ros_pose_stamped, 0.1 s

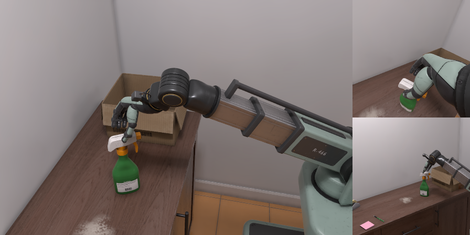R 709 140 242, 37 31 -88, 65 -76 1, 54, tips 15 12 124, 21 81 125, 4 82 125, -13 82 122. Camera 411 763 802, 17 -78 -61, -98 -21 0
pose: {position: {x: 0.7091, y: 0.1403, z: 0.2422}, orientation: {x: -0.907, y: -0.338, z: -0.236, w: 0.083}}
gripper: {position: 0.0541}
thumb: {thumb_x: 0.0152, thumb_y: 0.0123, thumb_z: 0.1242}
index: {index_x: 0.0211, index_y: 0.0812, index_z: 0.1253}
middle: {middle_x: 0.0043, middle_y: 0.0818, middle_z: 0.1253}
ring: {ring_x: -0.0126, ring_y: 0.0823, ring_z: 0.1215}

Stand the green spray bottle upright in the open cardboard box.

pose: {position: {x: 0.7138, y: 0.1443, z: 0.2258}, orientation: {x: -0.937, y: -0.269, z: -0.213, w: 0.059}}
gripper: {position: 0.0543}
thumb: {thumb_x: 0.0152, thumb_y: 0.0126, thumb_z: 0.1243}
index: {index_x: 0.0211, index_y: 0.0810, index_z: 0.1254}
middle: {middle_x: 0.0043, middle_y: 0.0812, middle_z: 0.1248}
ring: {ring_x: -0.0126, ring_y: 0.0826, ring_z: 0.1215}
